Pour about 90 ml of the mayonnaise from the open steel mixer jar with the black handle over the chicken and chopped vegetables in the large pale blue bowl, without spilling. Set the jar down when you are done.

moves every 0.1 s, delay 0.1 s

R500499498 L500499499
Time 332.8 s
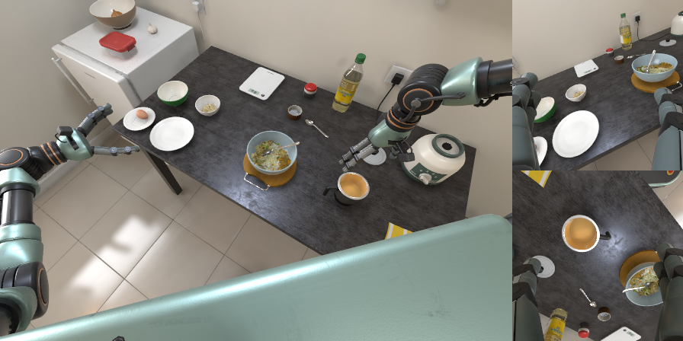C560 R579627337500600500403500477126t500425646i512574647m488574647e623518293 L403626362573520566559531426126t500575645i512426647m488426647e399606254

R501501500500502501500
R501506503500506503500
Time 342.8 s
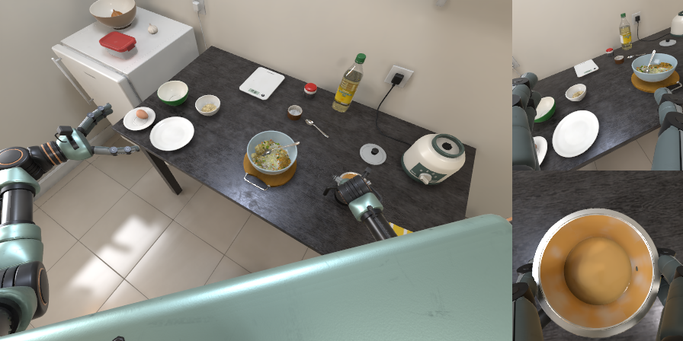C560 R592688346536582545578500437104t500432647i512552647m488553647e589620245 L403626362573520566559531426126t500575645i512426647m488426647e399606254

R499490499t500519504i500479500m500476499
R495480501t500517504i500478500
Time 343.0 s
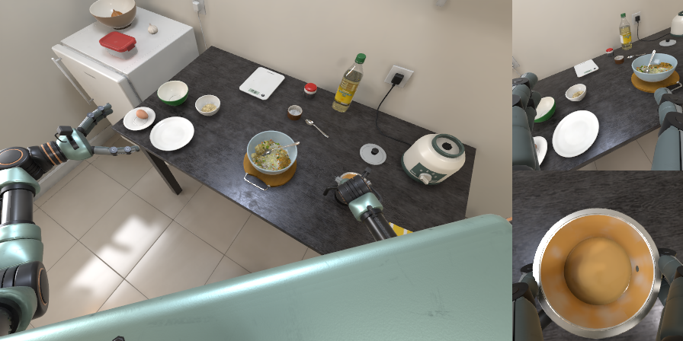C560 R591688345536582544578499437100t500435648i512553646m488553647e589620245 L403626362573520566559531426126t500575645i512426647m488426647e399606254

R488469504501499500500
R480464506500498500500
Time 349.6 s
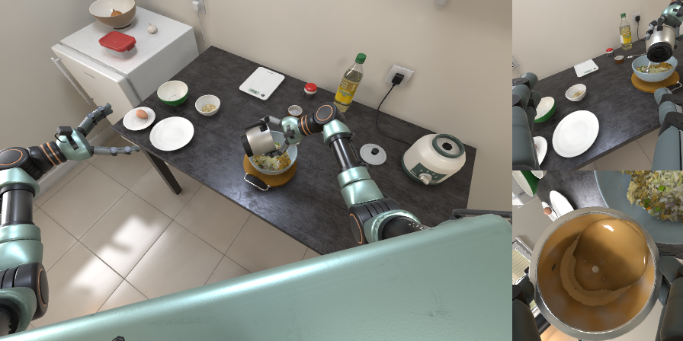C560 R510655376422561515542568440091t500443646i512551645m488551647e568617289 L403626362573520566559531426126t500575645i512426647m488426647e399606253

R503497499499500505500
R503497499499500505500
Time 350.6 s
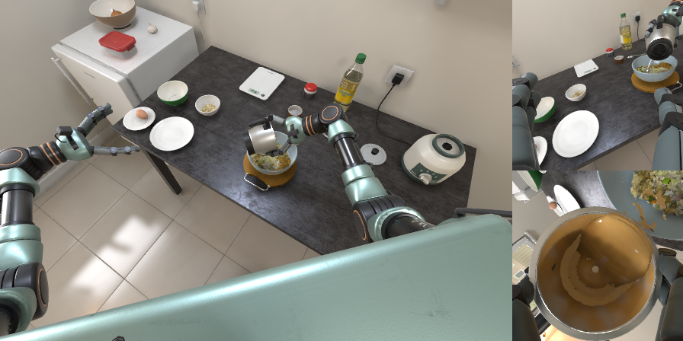C560 R511654377417554513536569438091t500443646i512551645m488551647e570616290 L403626362573520566559531426126t500575645i512426647m488426647e399606253

hold
hold
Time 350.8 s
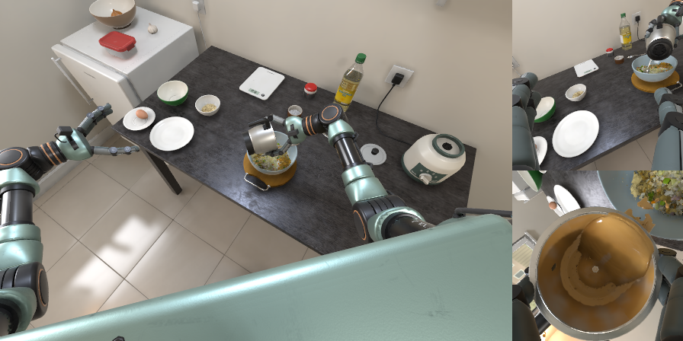C560 R511654377417554513536569438091t500443646i512551645m488551647e570616290 L403626362573520566559531426126t500575645i512426647m488426647e399606253

hold
hold
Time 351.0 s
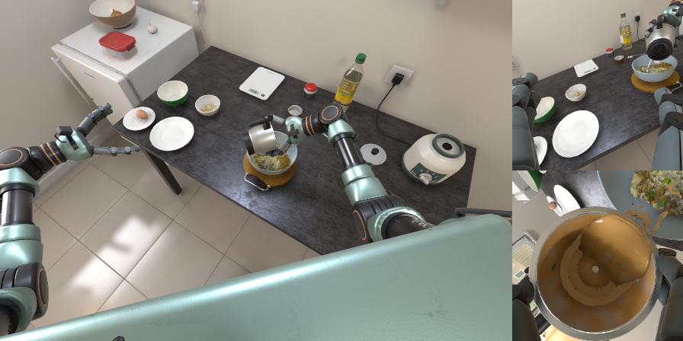C560 R511654377417554513536569438091t500443646i512551645m488551647e570616290 L403626362573520566559531426126t500575645i512426647m488426647e399606253

R502497499499500503500
R503496500498500506500
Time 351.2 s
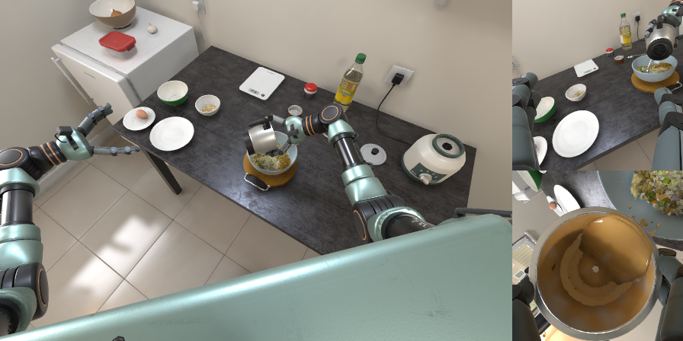C560 R511654377417554513536569438091t500443646i512551645m488551647e570616290 L403626362573520566559531426126t500575645i512426647m488426647e399606253

R505496500498500507500
R505496500498500507500
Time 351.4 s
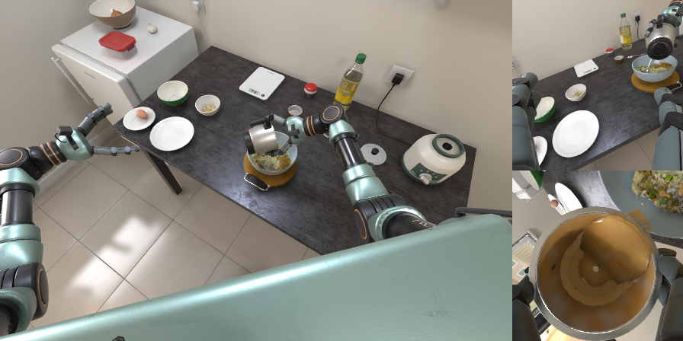C560 R511654377415551512533570436091t500443646i512551645m488551647e570616291 L403626362573520566559531426126t500575645i512426647m488426647e399606253

R504497500498500507500
R504497500498500507500
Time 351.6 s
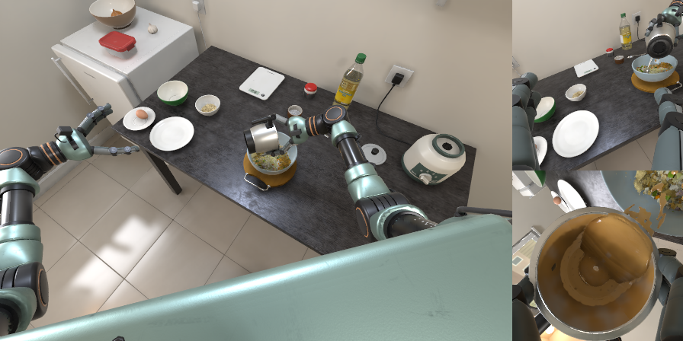C560 R512654377413548511530570436091t500443646i512551645m488551647e571615291 L403626362573520566559531426126t500575645i512426647m488426647e399606253

R504497499497500507500
R504497500497500507500
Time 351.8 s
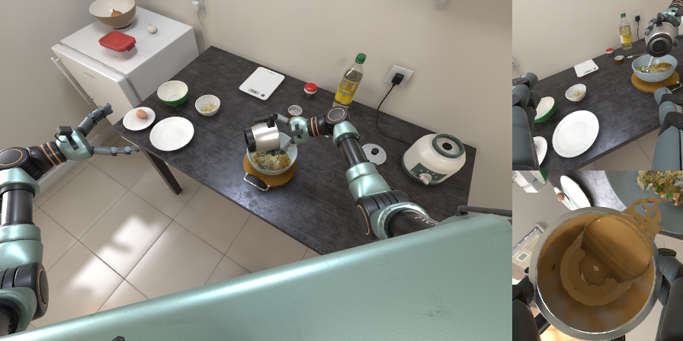C560 R512653377410543511526571434091t500443646i512551645m488551647e572614292 L403626362573520566559531426126t500575645i512426647m488426647e399606253

R504497500498500507500
R504497500498500507500
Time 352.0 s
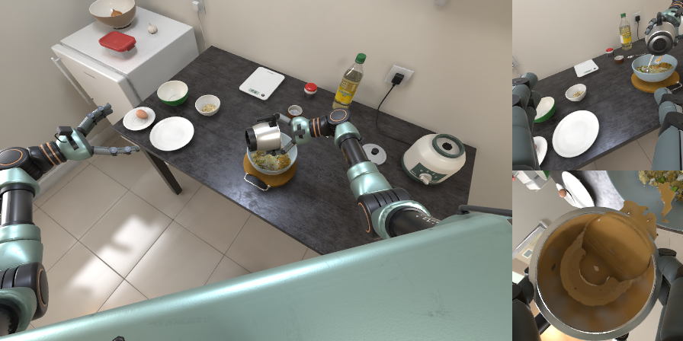C560 R513653378408539510523570433091t500443646i512551645m488551647e572614294 L403626362573520566559531426126t500575645i512426647m488426647e399606253

R504498499498500507500
R504497500498500507500
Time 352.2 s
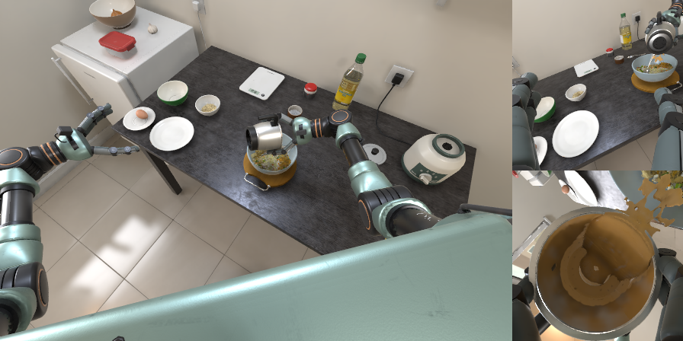C560 R514653378407534509519570432091t500443646i512551645m488551647e572613295 L403626362573520566559531426126t500575645i512426647m488426647e399606253

R504497500497500507500
R504497500497500506500
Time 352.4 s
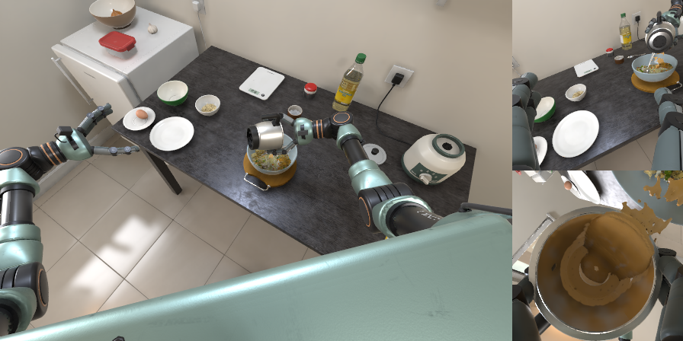C560 R515652378405530509516570431091t500443646i512551645m488551647e572612296 L403626362573520566559531426126t500575645i512426647m488426647e399606253

R503498499499500504500
hold
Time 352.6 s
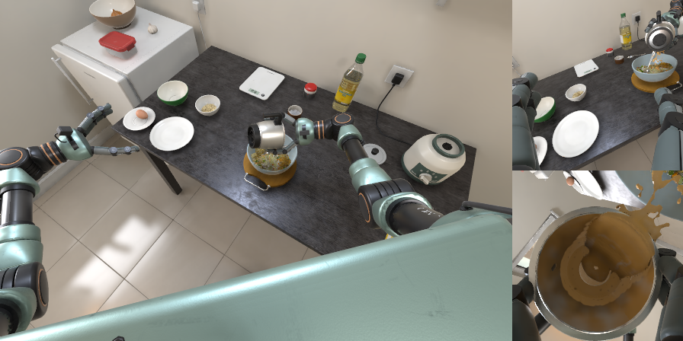C560 R515652378404526508513569429091t500443646i512551645m488551647e572611298 L403626362572520566559531426126t500575645i512426647m488426647e399606253

hold
hold
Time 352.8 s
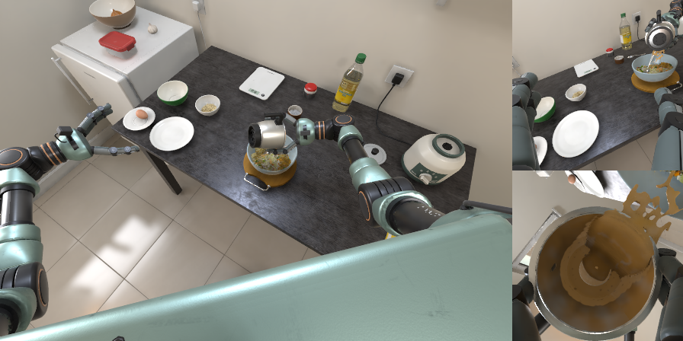C560 R516652378403524508512570429091t500443646i512551645m488551647e572611298 L403626362573520566559531426126t500575645i512426647m488426647e399606253

hold
hold
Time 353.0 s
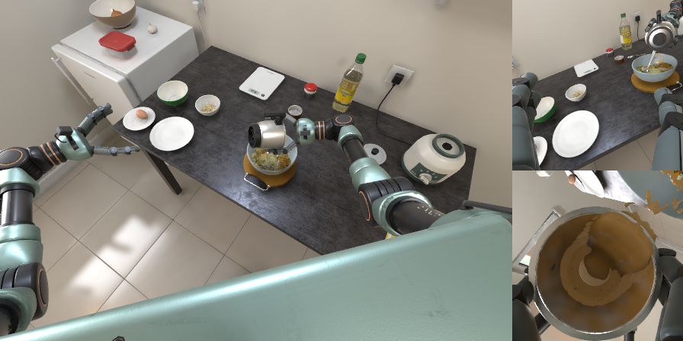C560 R516652378403524508512570429091t500443646i512551645m488551647e572611298 L403626362573520566559531426126t500575645i512426647m488426647e399606253

hold
hold
